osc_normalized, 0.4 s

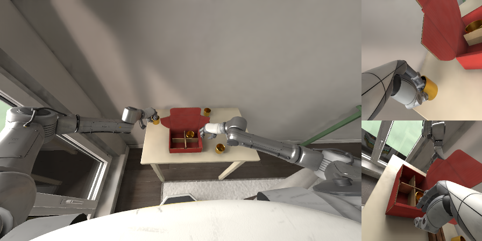R 498 -212 114, 11 4 -99, 47 88 9, 22, tips 15 32 134, 26 69 136, 7 70 135, -11 44 71. L 676 139 107, 20 5 -98, -66 74 -10, 0, tips 17 -42 133, 26 -57 135, 10 -57 136, -11 -47 60. Base. Head -6 53. Camera 129 -8 800, 60 -6 -80, -10 -99 0

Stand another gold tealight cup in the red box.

[-0.267, -0.453, -0.085, 0.082, 0.095, -0.091, 0.59, 0.000, 0.000, 0.000, 0.000, 0.000, 0.000, 0.000, 0.000, 0.000, 0.000, 0.000, 0.000, -0.517, -0.015, 0.179, 0.009, 0.006, -0.248, 0.99, 0.000, 0.000, 0.000, 0.000, 0.000, 0.000, 0.000, 0.007, -0.001, 0.000, 0.000, 0.000, 0.000, 0.000, 0.000, 0.000, 0.000]
